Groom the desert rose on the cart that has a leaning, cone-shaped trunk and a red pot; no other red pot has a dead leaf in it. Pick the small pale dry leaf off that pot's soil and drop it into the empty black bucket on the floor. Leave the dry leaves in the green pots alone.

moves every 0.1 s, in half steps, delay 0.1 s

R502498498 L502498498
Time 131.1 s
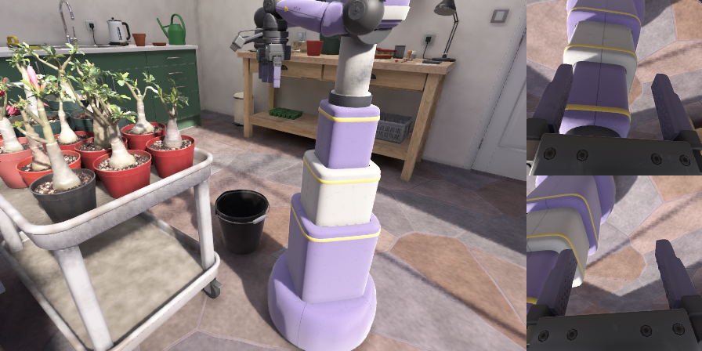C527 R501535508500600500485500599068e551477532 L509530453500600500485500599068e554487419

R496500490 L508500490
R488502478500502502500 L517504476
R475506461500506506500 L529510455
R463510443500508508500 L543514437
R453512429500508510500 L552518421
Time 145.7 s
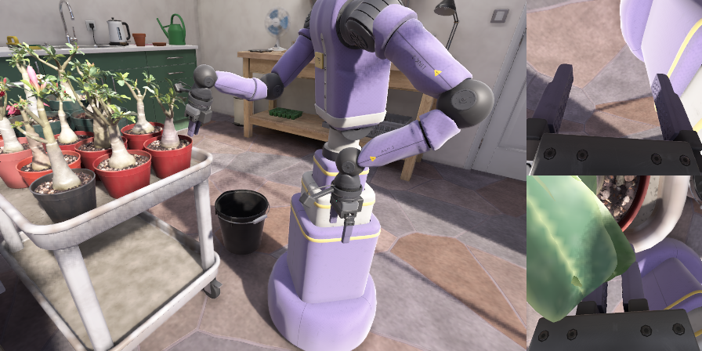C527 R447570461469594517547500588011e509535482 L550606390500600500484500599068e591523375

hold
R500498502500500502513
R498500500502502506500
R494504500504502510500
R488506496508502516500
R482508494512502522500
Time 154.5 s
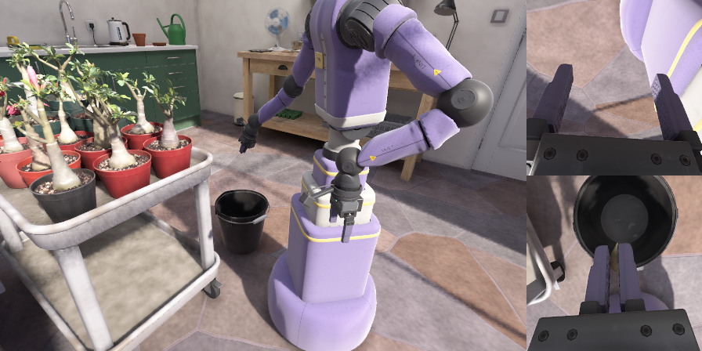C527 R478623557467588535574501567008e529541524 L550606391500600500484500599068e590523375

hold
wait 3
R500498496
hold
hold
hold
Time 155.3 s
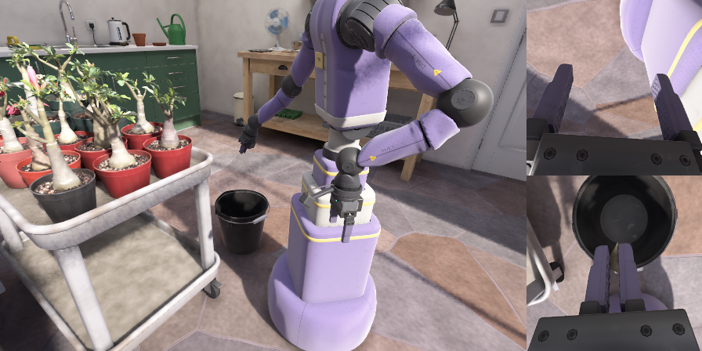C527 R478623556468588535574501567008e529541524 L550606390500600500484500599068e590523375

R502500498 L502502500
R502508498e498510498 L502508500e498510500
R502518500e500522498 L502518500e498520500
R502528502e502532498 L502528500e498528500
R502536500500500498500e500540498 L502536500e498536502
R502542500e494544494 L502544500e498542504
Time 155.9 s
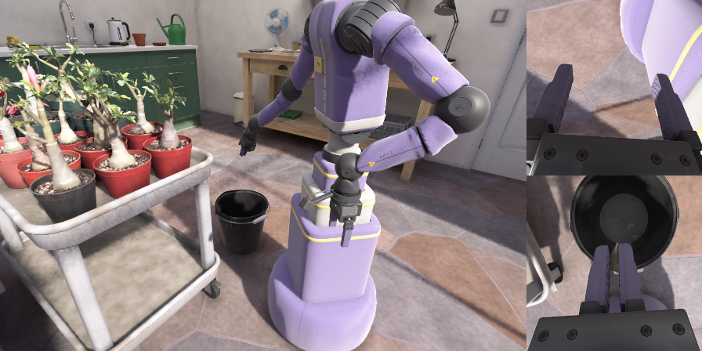C527 R479628556468588535574500567008e529548523 L550612390500600500485500599068e590529376

R500550500e482542488 L502550500e496546506
R500548500e486542490 L502548500e496546504
R502540500e500544498 L502540500e496540500
R504538500e504542500 L502538500500500500500e496538500
R502536500e504542502 L502536500e496538500
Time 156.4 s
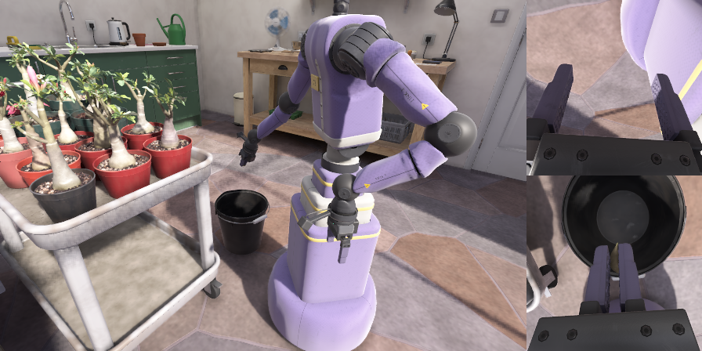C527 R479641556469588535574500567008e528560522 L551625390500600500485500599068e590541377

R500536500e502542502 L500538500e496538500
R502536500e504542502 L500538500e496538500
R502538500e502542500 L502538500e496538500
R502538500e502542500 L502538500e498538500
R500538500e500542498 L502540500e496540502
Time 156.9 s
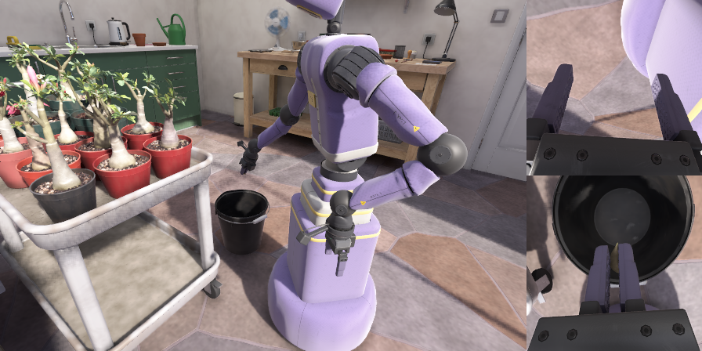C527 R479653556469588535574500567008e529572522 L551636390501600500485500599068e589551377

R500536500e502542500 L502538500e496538500
R500538498e502542500 L502538500e496538500
R502540500e500542498 L502538500e496538502
R502540500e500542498 L500540500e496540502
R502538500e502542500 L500538500500500500500e496538500
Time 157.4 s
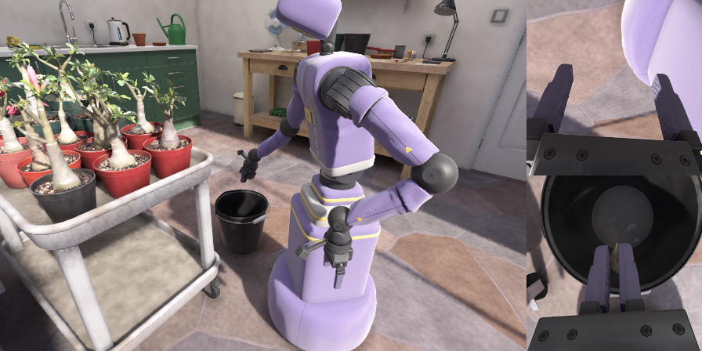C527 R479664556468588535574500567008e529584522 L551647391501600500484500599068e588562377

R502534500e506542500 L500536500e496536500
R500536500e502542498 L502538500e496536502
R500538500e498542498 L502540500e496538502
R500536500e500542498 L500538500e496538502
R500536500e502542498 L500536500e496538502
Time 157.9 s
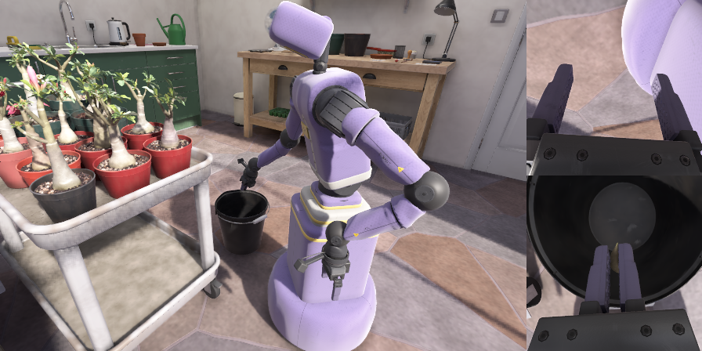C527 R479675556469588535574500567008e530596522 L551658391501600500484500599068e588572378

R500532500e506542500 L500534500e498534502
R500524498e514540502 L500526500e500530500
R500514500500500502500e508528498 L500516500e500518500
Re500512496 L500506500e500508502
R500500500 L500502498
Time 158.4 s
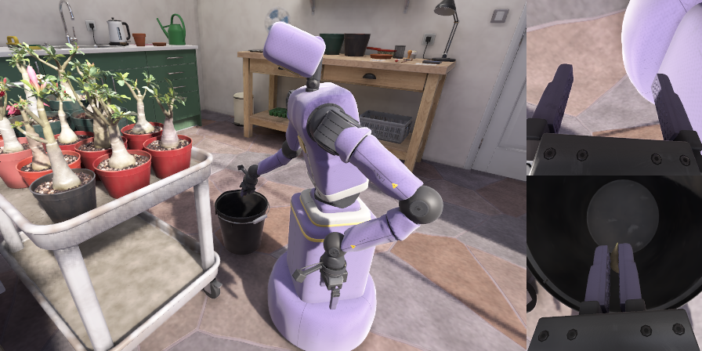C527 R478682556468588535574500567008e533604522 L550665391501600500485500599068e588578378

hold
hold
hold
R502500498500500500538
hold
hold
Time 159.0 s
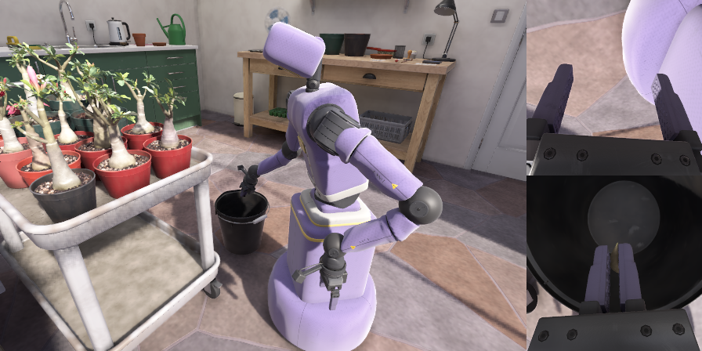C527 R478682556468588535574500567012e533604522 L550665390501600500484500599068e588578378

hold
hold
hold
R504494498
R508484492
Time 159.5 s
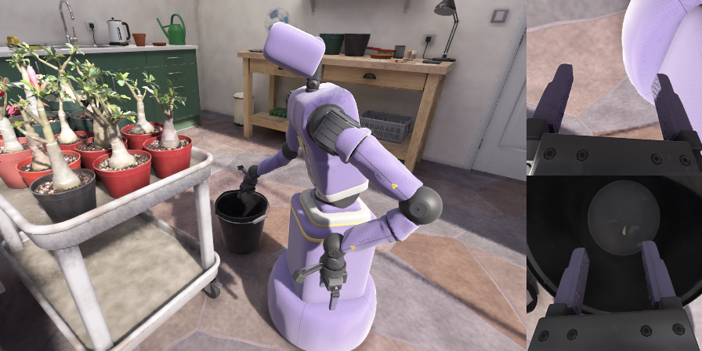C527 R478682556468588535574500567046e533604522 L550665390501600500484500599068e588578378

R514472486
R520458478
R525446471
R531438467
R533436465
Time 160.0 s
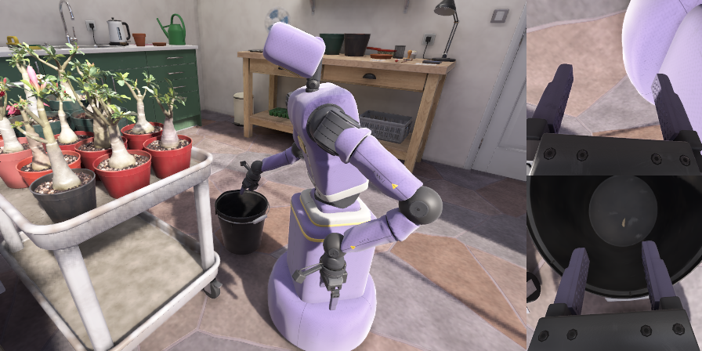C527 R484671550468588535574500567046e549602522 L550665390501600500484500599068e588578378

R529444469
R521456476
R516468484
R510482490
hold
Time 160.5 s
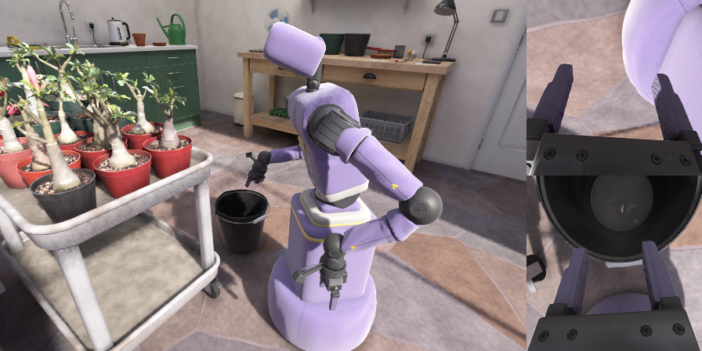C527 R490658543468588535574500567046e558599521 L550665390501600500484500599068e588578378

hold
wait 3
R502500502
hold
hold
R500500500
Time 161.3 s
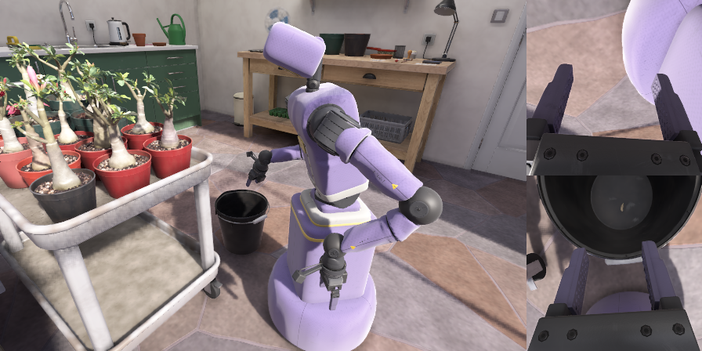C527 R490658543468588535574500567046e558599521 L550665390501600500484500599068e588578378

hold
hold
hold
hold
hold
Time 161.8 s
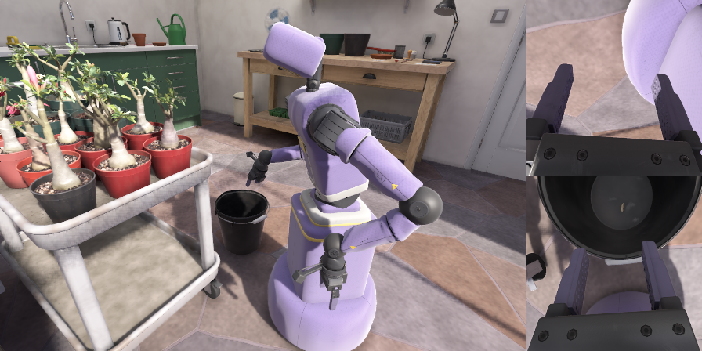C527 R490658543468588535574500567046e558599521 L550665390501600500484500599068e588578378

hold
hold
hold
hold
hold
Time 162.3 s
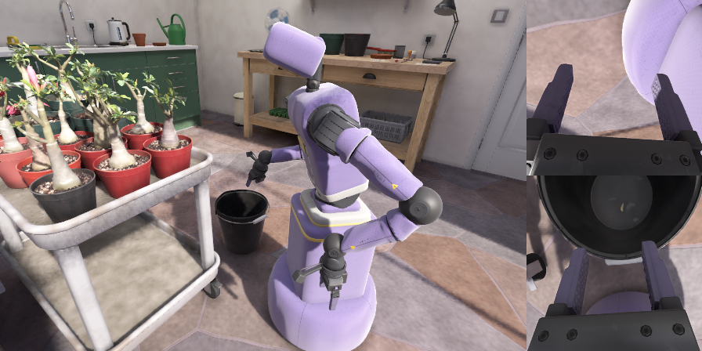C527 R490658543468588535574500567046e558599521 L550665390501600500484500599068e588578378

done
